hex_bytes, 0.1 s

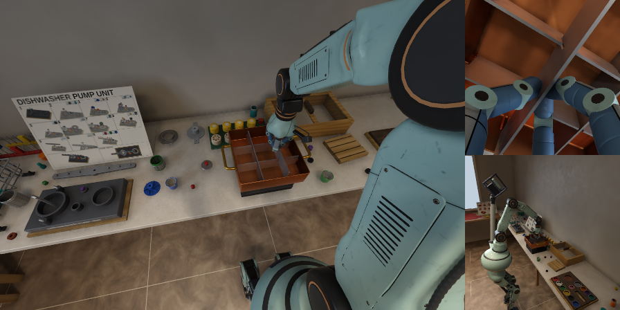R 158 509 397, 2 100 -1, -98 2 -19, 0, tips 0 -9 146, 5 4 146, -5 4 145. Base. Head -10 55. Camera 674, 0 82 57, 100 0 0

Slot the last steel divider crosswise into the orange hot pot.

7F57FF83C800800800DD0800800800800800800800800800800800800800800
